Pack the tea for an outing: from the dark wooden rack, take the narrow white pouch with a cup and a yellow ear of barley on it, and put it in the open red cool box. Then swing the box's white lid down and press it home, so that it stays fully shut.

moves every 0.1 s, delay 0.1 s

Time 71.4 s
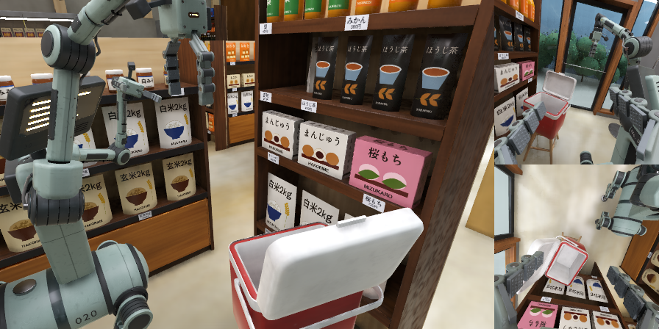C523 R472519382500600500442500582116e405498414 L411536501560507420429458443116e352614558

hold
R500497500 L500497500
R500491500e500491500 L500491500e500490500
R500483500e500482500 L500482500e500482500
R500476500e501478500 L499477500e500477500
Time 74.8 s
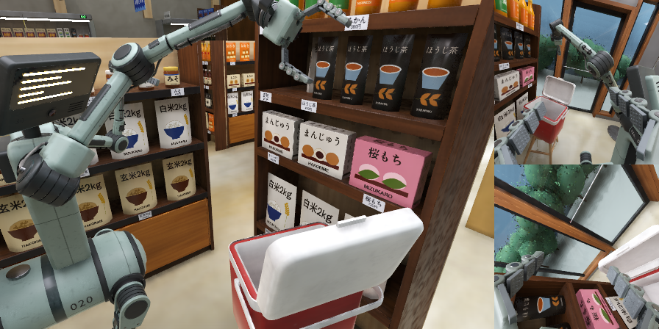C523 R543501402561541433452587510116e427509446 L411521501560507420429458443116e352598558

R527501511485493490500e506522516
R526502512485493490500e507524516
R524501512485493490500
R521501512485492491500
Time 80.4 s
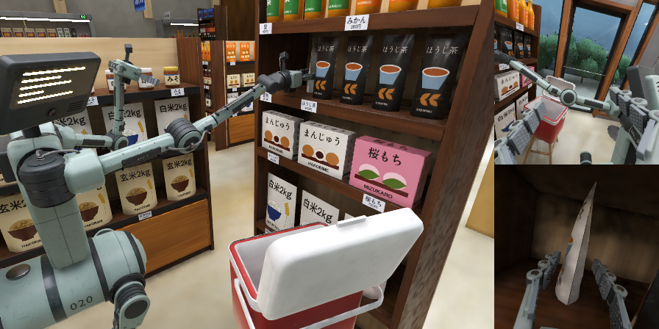C523 R567522534577491563563500423065e454554449 L411521501560507420429458443116e352598558

hold
R499500501
R500500501500500500460
R500500501500500500460
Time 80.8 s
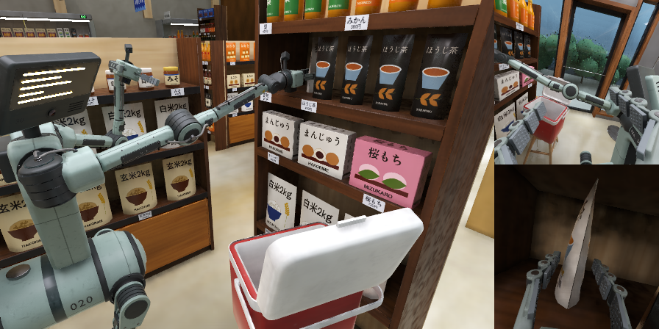C523 R567522535577491563563500423065e454551448 L411521501560507420429458443116e352598558

R500499499500500500460
hold
R500501500500500500463
hold
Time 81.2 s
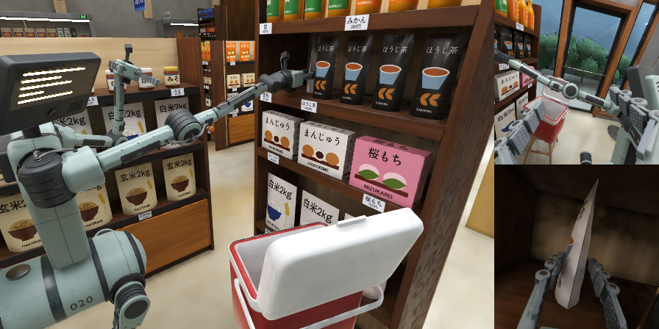C523 R567522535577491563563500423043e454551448 L411521501560507420429458443116e352598558

hold
hold
hold
hold
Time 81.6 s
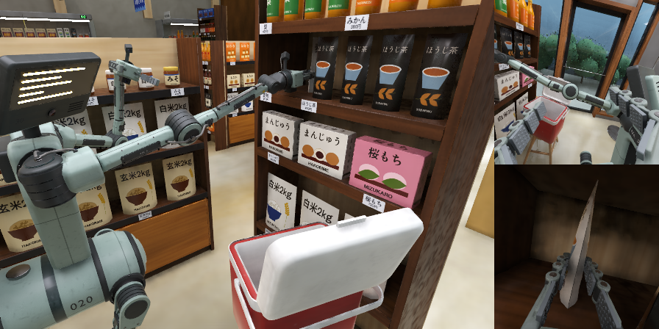C523 R567522535577491563563500423027e454551448 L411521501560507420429458443116e352598558

hold
hold
R495498497500500500495
R490497492
R485496488
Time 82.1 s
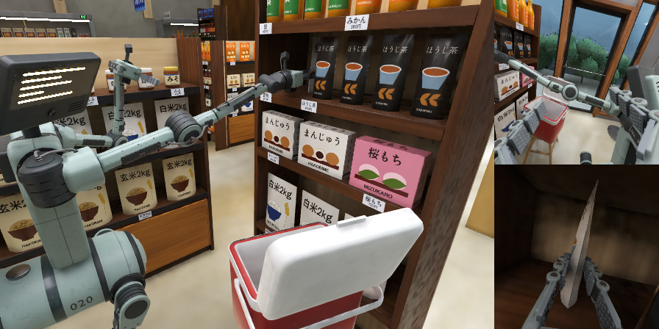C523 R567522535577492563564500423027e453555450 L411521501560507420429458443116e352598558

R482496484
R475497479
R468498473e481543512
R462499469e480543509
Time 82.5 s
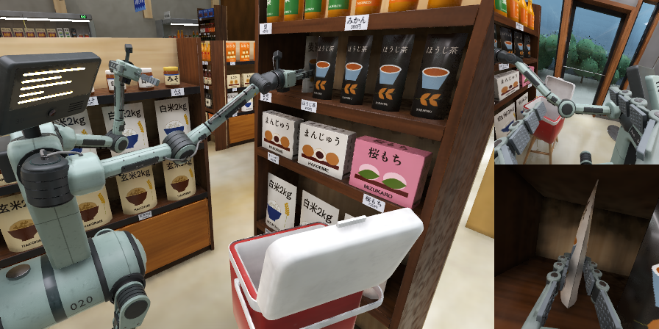C523 R558521528577492563564500423026e446572458 L411521501560507420429458443116e352598558

R459498467e478537508
R459498467e482533503
R459498466e491533495
R459499466e494530493
